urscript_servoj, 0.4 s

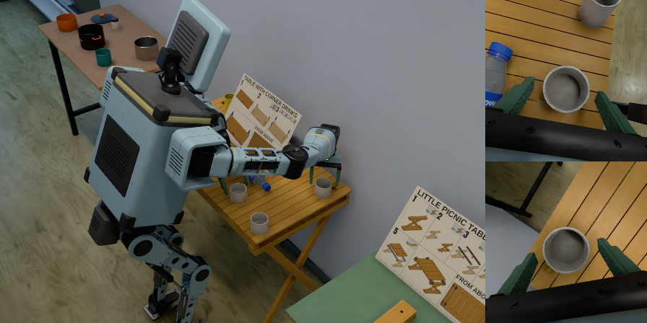R joints 98 24 -83 49 -108 97 -20, 600 -300 798, -23 -22 -95, -71 70 1, 93. L joints 91 15 -102 116 -130 52 19, 299 -113 796, -1 -57 -82, -100 1 1, 93. Torso joints 418. Base. Camera -629 -1434 2251, 45 63 -63, 81 -59 -1
servoj([1.7077, 0.4125, -1.4473, 0.8594, -1.8854, 1.6956, -0.3414]) # right
rq_move(40) # right
servoj([1.5802, 0.2538, -1.7756, 2.0255, -2.2658, 0.9053, 0.3262]) # left
rq_move(39) # left
set_torso([0.418])
set_base([0.000, 0.000, 0.0000])

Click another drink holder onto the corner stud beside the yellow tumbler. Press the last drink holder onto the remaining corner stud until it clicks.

servoj([1.6587, 0.4169, -1.4591, 0.8432, -1.8989, 1.6362, -0.3498]) # right
servoj([1.5363, 0.1917, -1.8062, 1.9247, -2.3056, 0.8648, 0.3201]) # left
set_base([0.000, 0.000, 0.0001])
